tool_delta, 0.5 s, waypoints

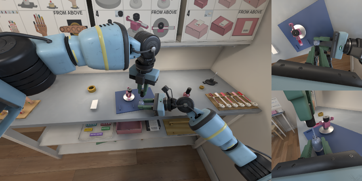R 30 397 319, -92 30 24, 25 -1 97, 31. L 32 305 318, -1 100 0, 89 1 -45, 15. Base. Head -1 43. Camera 1209, 0 68 73, 100 0 0

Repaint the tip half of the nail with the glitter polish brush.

R494500501500499501489 L500499491500500500493 B500500500 E500499
